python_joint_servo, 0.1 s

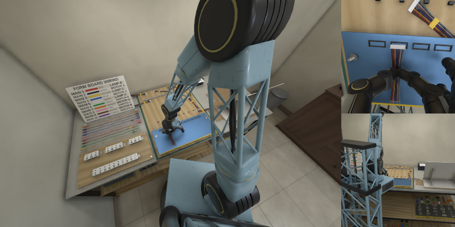R joints -29 25 9 137 -8 18 105, 404 264 60, -1 2 -100, 49 -87 -2, 0, tips 0 -11 176, 30 94 176, 0 9 178, -30 95 176. Torso joints 487. Base. Head 7 54. Camera 13 212 827, 59 7 -81, 12 -99 0
arm.servo_j([-0.501, 0.432, 0.154, 2.396, -0.135, 0.315, 1.827])
arm.gripper.move(0.000)
arm.move_thumb(0.000, -0.011, 0.176)
arm.move_index(0.030, 0.094, 0.176)
arm.move_middle(0.000, 0.009, 0.178)
arm.move_ring(-0.030, 0.095, 0.176)
torso.move(0.487)
base.move(0.000, 0.000, 0.000)
head.move(0.118, 0.938)

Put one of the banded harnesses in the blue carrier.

arm.servo_j([-0.528, 0.456, 0.130, 2.386, -0.147, 0.318, 1.843])
arm.move_thumb(0.000, 0.000, 0.171)
arm.move_middle(0.000, -0.009, 0.170)
